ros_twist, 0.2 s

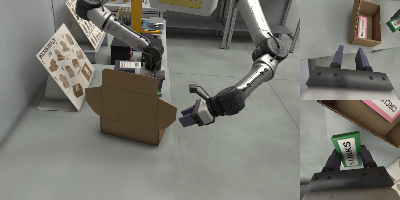R 398 0 123, 0 0 -100, 67 -75 0, 55. L 601 206 163, 6 -79 -61, -100 -8 0, 35. Base. Camera 1438 373 762, -80 -29 -53, -37 93 5

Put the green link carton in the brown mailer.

right_twist: {linear: {x: 0.225, y: 0.041, z: -0.017}, angular: {x: -0.01, y: 0.02, z: -1.12}}
right_gripper: {position: 0.035}
left_twist: {linear: {x: 0.000, y: 0.000, z: 0.000}, angular: {x: 0.00, y: 0.00, z: 0.00}}
left_gripper: {position: 0.035}
cmd_vel: {linear: {x: 0.000, y: 0.000}, angular: {z: 0.00}}
